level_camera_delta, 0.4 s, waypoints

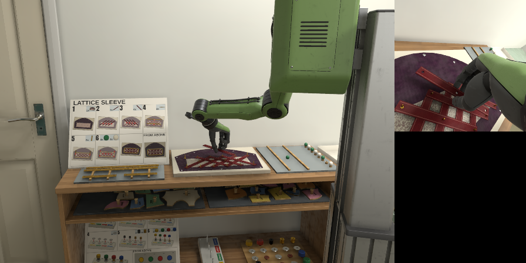R 91 478 1419, 5 100 4, 73 -6 68, 15, tips 14 31 124, 24 62 125, 7 61 125, -10 40 63. Base. Camera 548, 0 27 96, 100 0 0

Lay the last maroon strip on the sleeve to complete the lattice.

R501500500500500500485t500503499i500499500m500499500r500500500 B500500577
